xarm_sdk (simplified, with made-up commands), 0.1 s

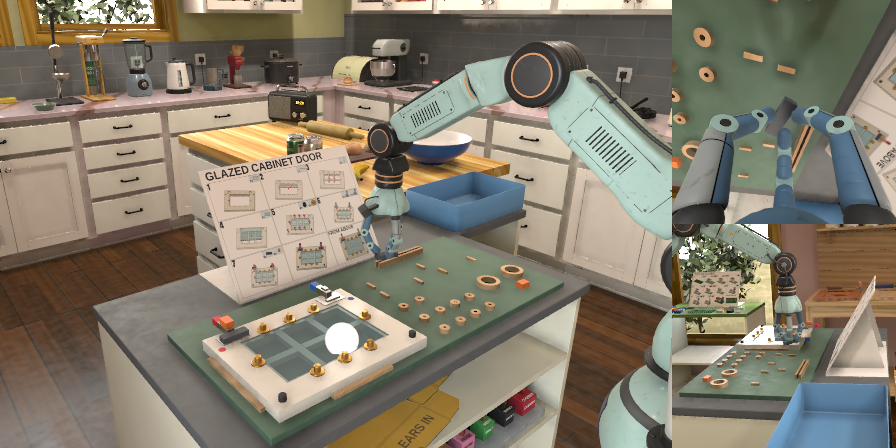R 576 65 93, 1 1 -100, 96 -29 1, 22, tips 0 -20 147, 15 10 146, -16 10 147. Base. Camera -241 878 586, 72 -59 -35, -63 -77 0
arm.set_servo_cartesian([576.3, 65.3, 93.4, 179.7, -0.4, 73.2])
arm.set_gripper_position(129)
arm.move_thumb(0.0, -19.5, 146.6)
arm.move_index(15.2, 9.8, 146.4)
arm.move_middle(-15.8, 10.0, 146.5)
base.move(0.0, 0.0, 0.0)

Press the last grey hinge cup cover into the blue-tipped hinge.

arm.set_servo_cartesian([568.7, 119.8, 93.4, 179.7, -0.4, 78.2])
arm.set_gripper_position(114)
arm.move_thumb(0.0, -17.9, 146.1)
arm.move_index(14.5, 8.9, 146.1)
arm.move_middle(-15.0, 9.1, 146.2)
base.move(0.0, -0.1, 0.0)
